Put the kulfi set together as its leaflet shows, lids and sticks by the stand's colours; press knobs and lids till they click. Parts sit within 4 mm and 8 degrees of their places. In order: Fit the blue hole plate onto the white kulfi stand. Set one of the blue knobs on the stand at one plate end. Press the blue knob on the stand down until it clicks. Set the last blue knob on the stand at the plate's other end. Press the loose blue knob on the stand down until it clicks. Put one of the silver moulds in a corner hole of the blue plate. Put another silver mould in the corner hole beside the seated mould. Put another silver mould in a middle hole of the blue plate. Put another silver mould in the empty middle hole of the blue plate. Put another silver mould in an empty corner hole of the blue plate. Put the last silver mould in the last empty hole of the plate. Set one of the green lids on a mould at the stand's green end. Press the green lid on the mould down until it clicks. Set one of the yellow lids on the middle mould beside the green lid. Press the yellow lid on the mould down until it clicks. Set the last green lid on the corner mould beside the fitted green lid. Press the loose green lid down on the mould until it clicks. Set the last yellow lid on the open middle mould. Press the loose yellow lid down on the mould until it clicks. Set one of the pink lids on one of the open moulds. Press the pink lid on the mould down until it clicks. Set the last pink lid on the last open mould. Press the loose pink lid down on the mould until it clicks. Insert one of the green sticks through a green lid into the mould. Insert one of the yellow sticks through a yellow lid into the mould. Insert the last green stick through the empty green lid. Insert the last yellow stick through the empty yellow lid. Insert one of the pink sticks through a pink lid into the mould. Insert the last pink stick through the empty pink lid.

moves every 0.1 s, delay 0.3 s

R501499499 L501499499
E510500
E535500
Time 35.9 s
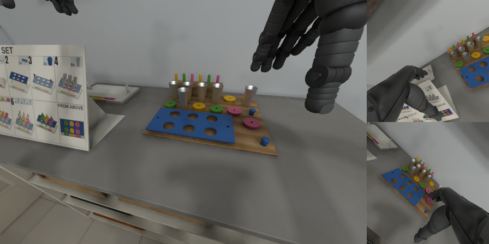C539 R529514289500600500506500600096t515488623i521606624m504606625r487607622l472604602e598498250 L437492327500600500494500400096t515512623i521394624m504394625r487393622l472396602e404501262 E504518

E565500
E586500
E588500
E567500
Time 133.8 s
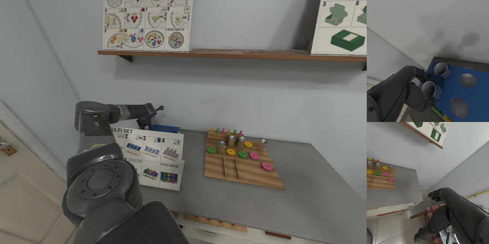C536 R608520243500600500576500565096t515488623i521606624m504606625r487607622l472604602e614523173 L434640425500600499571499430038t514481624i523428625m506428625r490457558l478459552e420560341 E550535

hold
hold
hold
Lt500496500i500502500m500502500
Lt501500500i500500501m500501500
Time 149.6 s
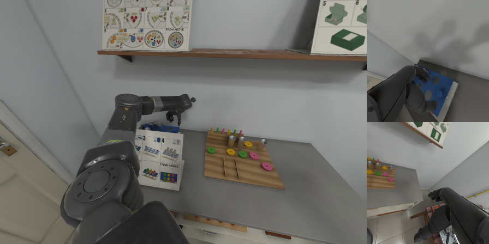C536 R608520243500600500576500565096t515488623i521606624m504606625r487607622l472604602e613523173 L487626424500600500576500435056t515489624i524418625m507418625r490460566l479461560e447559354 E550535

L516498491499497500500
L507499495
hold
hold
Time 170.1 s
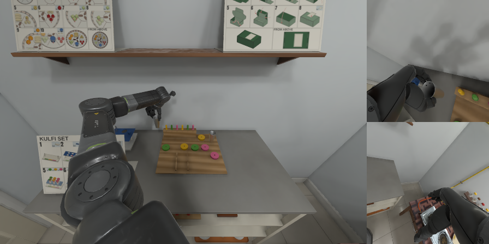C536 R608520243500600500576500565096t515488623i521606624m504606625r487607622l472604602e614523173 L447615423500600500577500436037t515481624i524428625m506428625r490457557l478458551e421558342 E550535

L443498504501502500500
Re500500500 L442499504501502500500e485503486
L443498505500502500500t501492499i499504500e489503489
L443499505500502500500m500503500e493503492
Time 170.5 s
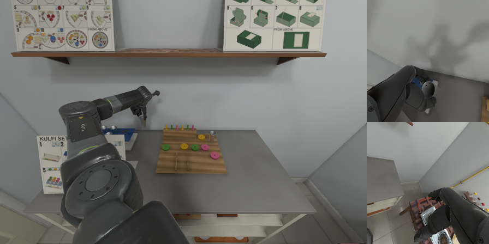C536 R608520243500600500576500565096t515488623i521606624m504606625r487607622l472604602e614523173 L426615425500600500575500434037t515481624i524428625m506428625r490458556l478458551e415558337 E550535

L445499504501502501500t500493499
L451500504501502501500i500504499r500500501l501500501
L461504503t500495499i500503499m500502499
L474508502t500496499r500501502l501501502
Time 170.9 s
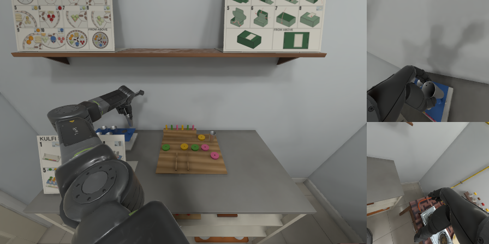C536 R608520243500600500576500565096t515488623i521606624m504606625r487607622l472604602e614523173 L403615427501600499573499432038t515481624i524428626m506428625r490458556l478458551e410559332 E550535

L488510501501501501500i500502500r500501503l500501502
L496509500t501493499i499503499l500501502
L500507500500500500500t501490499i499505499m500504499r499500500l501500500
L502504500r500499498l500499498
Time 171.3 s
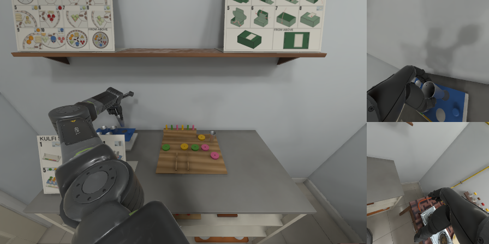C536 R608520243500600500576500565096t515488623i521606624m504606625r487607622l472604602e614524173 L388618428500600500572500430038t515481624i524428625m506428625r490458558l479459553e410559332 E550535

L502502500t501490499r500499497
L501501499
L501500499t500491498r500499498l500500499
Lt500492498
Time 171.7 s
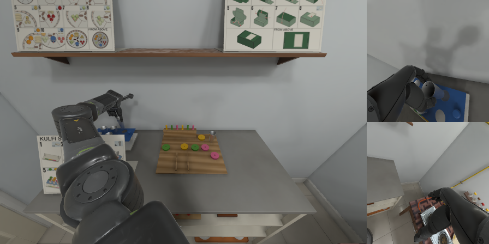C536 R608520243500600500576500565096t515488623i521606624m504606625r487607622l472604602e614524173 L387621429500600500572500430037t515480624i524428625m506428625r490458558l478459553e411559333 E550535

Lt500493499i500504500
hold
Lt501491499i499505499
Lt501491499
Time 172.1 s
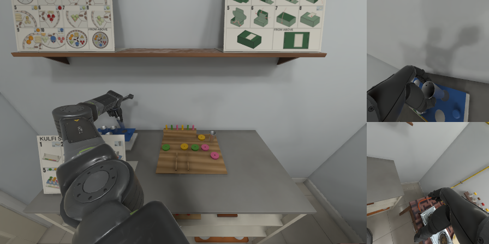C536 R608520243500600500576500565096t515488623i521606624m504606625r487607622l472604602e614524173 L387622429500600500572500430037t515481624i524428625m506428625r490457556l478459551e411559333 E550535

Lt501492499i499504499m500503499
L502498499t501493499r500500501
L503498499l501500501
Lr500501501
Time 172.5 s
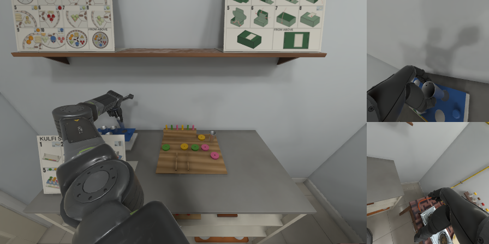C536 R608520243500600500576500565096t515488623i521606624m504606625r487607622l472604602e614524173 L387622429500600500572500430037t515481624i524428625m506428625r490457556l478459551e411559333 E550535

hold
Lt500493499
hold
L501501500
L502510500
L502521500
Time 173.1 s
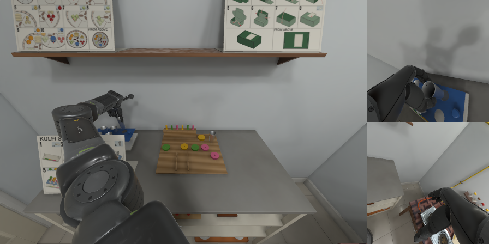C536 R608520243500600500576500565096t515488623i521606624m504606625r487607622l472604602e614524173 L388622428500600500572500430038t515481624i524428625m506428625r490458557l479459552e411559333 E550535

L501529500
L501532500
L501529499
L502522499
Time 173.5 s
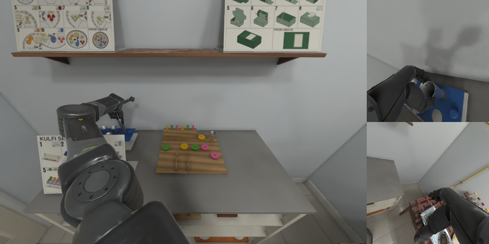C536 R608520243500600500576500565096t515488623i521606624m504606625r487607622l472604602e614523173 L388628429500600500572500430038t515481624i524428625m506428625r490458557l479459552e412559334 E550535

L502516499
L501512499
L500507499
L501502499
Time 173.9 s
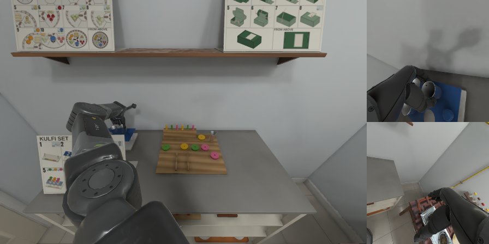C536 R608520243500600500576500565096t515488623i521606624m504606625r487607622l472604602e614523173 L388639429500600500572500430038t515481624i524428625m506428625r490458557l479459552e417561338 E550535

hold
hold
hold
Lt500496500i500502500m500501500
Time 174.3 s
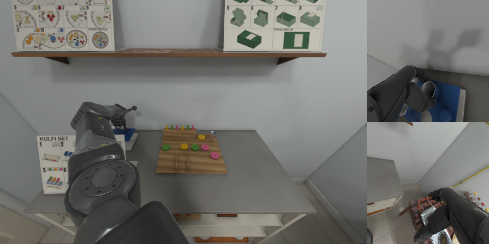C536 R608520243500600500576500565096t515488623i521606624m504606625r487607622l472604602e614524173 L388642429500600500572500430038t515481624i524428625m506428625r490458557l479459552e420562340 E550535

Lt499500500i500501500m500501500
Lt500501500i500499500m500499500
Lt500501500i500498500m500498500
Lt501502500i500497500m500497500
Lt500503500i500497500m500497500
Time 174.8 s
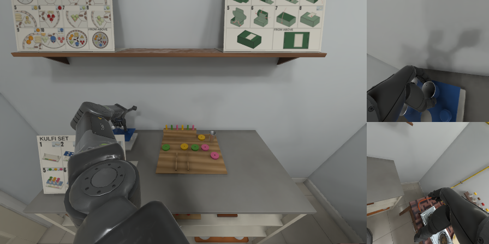C536 R608520243500600500576500565096t515488623i521606624m504606625r487607622l472604602e614524173 L388642429500600500572500430039t515482625i524428626m506428625r490458557l479459552e420561340 E550535

Lt500504500i500495500m500495500r500501502l500501502
Lt500502500r500501504l500501504
Ll500501503
hold
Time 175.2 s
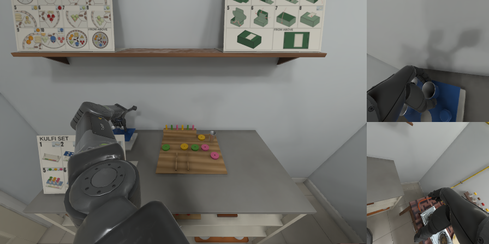C536 R608520243500600500576500565096t515488623i521606624m504606625r487607622l472604602e614524173 L388642429500600500572500430044t515484625i524425626m506425625r490458557l479459552e420561340 E550535

L501491499r500500502l500500502
L501479499l500500503
L510470498500501500500t500503500i500497500m500497500r500500502l500500502
L525467496500503500500r500500502l500500502
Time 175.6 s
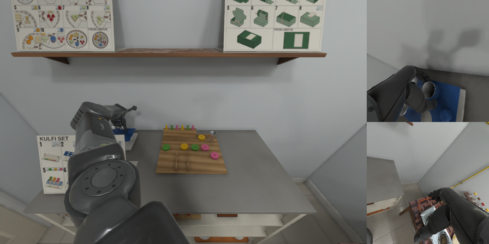C536 R608520243500600500576500565096t515488623i521606624m504606625r487607622l472604602e614524173 L388642429500600500572500430050t515486624i524421626m506421625r490459561l478460556e420561340 E550535

L541473496500504500500
L552484495500505500500r500500502
L559494496500505500500l501501501
L561498495500506500500r500501501
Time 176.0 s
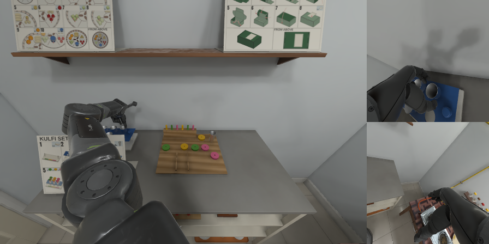C536 R608520243500600500576500565096t515488623i521606624m504606625r487607622l472604602e614524173 L394631428500600500570500429055t515488624i524419626m506418625r490459564l478460559e412559334 E550535

L560499495500506500500
L559498495500506500500
L560498495499505500500
L559498495499505500500
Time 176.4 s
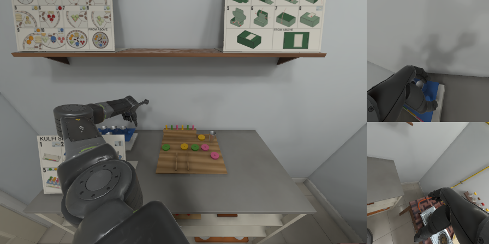C536 R608520243500600500576500565096t515488623i521606624m504606625r487607622l472604602e614523173 L414628427500600500565501424056t515489624i524418626m506418625r490459566l479461560e411559334 E550535

L560498495500506499500
L560498495500506499500
L560498495500505500500
L560498495500505500500
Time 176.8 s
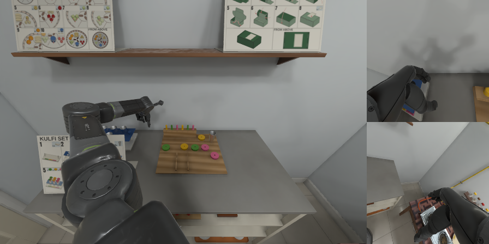C536 R608520243500600500576500565096t515488623i521606624m504606625r487607622l472604602e614523173 L437628425500600500560500420056t515489624i524418626m506418625r490460566l479461560e416559338 E550535

L560497495500506500500
L559497494500506500500e529499518
L559498494500505500500
L559497495500505500500
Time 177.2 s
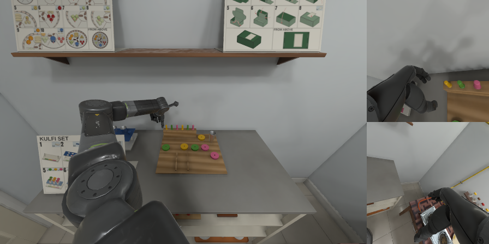C536 R608520243500600500576500565096t515488623i521606624m504606625r487607622l472604602e614523173 L461628424500600501553501415056t515489624i524418626m506418625r490460566l479461560e424560344 E550535

L558498495499506500500
L558497495500506500500
L558497494500505500500
L559497494500505500500e544499510
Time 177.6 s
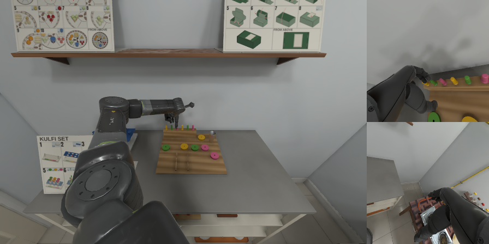C536 R608520243500600500576500565096t515488623i521606624m504606625r487607622l472604602e613523173 L488627422500600500546500411056t515489624i524418626m506418625r490460566l479461560e441560352 E550535

L558498494500506500500e544499507
L559497494501506500500e547501505
L559497494501506499500e549502503
L558497494500505499500
